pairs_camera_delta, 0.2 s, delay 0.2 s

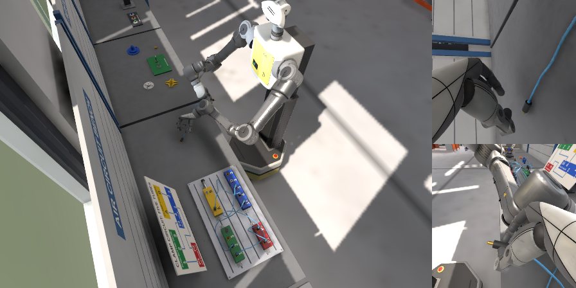R -30 -290 1675, 54 41 73, 10 83 -54, 2, tips 18 38 122, 19 62 123, 7 49 68, -11 47 60. L -217 -82 1649, -28 93 25, 92 33 -21, 15, tips 16 -29 122, 18 -73 123, 7 -47 80, -11 -43 72. Base. Camera 1406, 0 -54 -84

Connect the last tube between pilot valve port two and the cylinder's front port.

R: position x=+0 y=+0 z=+0 grip=-2 thumb thumb_x=+0 thumb_y=+12 thumb_z=-4 index index_x=+2 index_y=-11 index_z=-5 middle middle_x=+0 middle_y=+0 middle_z=+0 ring ring_x=+0 ring_y=+0 ring_z=+0 | L: position x=-2 y=+3 z=+3 rotation rx=-0.6 ry=-1.3 rz=-2.0 grip=+1 thumb thumb_x=+0 thumb_y=+0 thumb_z=+0 index index_x=+0 index_y=+0 index_z=+0 middle middle_x=+0 middle_y=+0 middle_z=+0 ring ring_x=+0 ring_y=+0 ring_z=+0 | base forward=+0 left=+0 turn_left=+0.0
